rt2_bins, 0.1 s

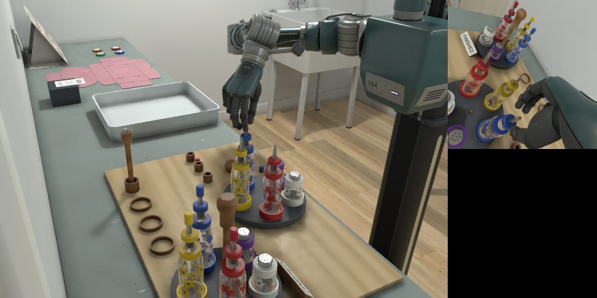R 483 -44 217, -1 0 -100, 82 57 -1, 27, tips 15 26 125, 24 68 126, 6 68 125, -10 41 66, -21 39 59. Base. Camera 930 747 621, -39 -79 -47, -90 44 0

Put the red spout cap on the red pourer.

0 130 122 135 128 128 122 173 128 128 128 128 128 128 128 128 128 128 128 128 128 128 128 128 128 128
